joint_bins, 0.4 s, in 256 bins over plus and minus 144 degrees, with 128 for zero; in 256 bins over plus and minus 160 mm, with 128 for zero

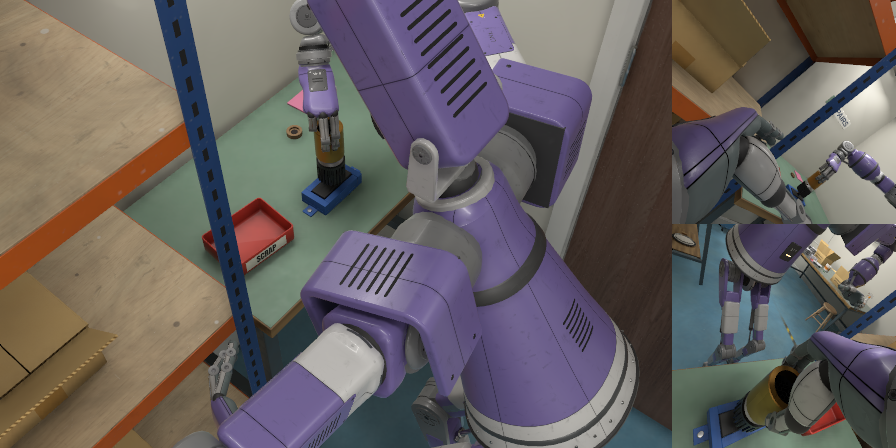R joints 112 60 -94 88 125 -90 -100, 433 -266 169, 0 0 -100, -59 81 0, 51, tips 15 14 124, 24 80 125, 6 80 125, -10 43 56. L joints 8 113 -66 128 50 76 77, 230 243 230, 4 -100 -3, -100 -4 -8, 96, tips 15 12 123, 21 -106 124, 4 -106 125, -13 -107 122. Torso joints 443. Base. Camera -139 626 1170, 34 -54 -77, -86 -50 -3

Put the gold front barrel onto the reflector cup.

127 128 128 128 128 129 127 96 128 128 128 128 128 128 128 128 128 128 128 128 128 128 128 128 128 128 128 255 128 128 128 128 128 128 128 128 128 128 128 128 128 128 128 128
